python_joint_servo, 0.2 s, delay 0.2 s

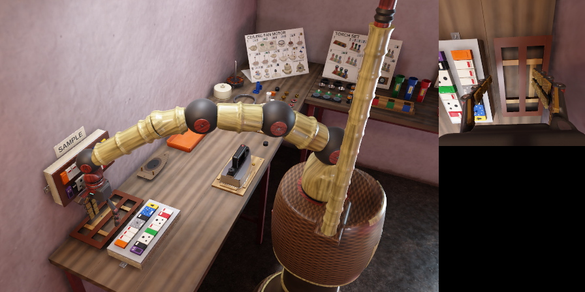R joints -27 61 15 44 0 60 117, 751 371 71, 0 0 -100, 100 0 0, 98. Torso joints 265. Base. Camera -47 1026 1122, 35 -72 -61, -90 -44 0
arm.servo_j([-0.475, 1.057, 0.263, 0.762, -0.003, 1.051, 2.043])
arm.gripper.move(0.098)
torso.move(0.265)
base.move(0.000, 0.000, 0.000)

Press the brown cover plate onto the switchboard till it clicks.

arm.servo_j([-0.477, 1.110, 0.269, 0.738, -0.003, 1.016, 2.045])
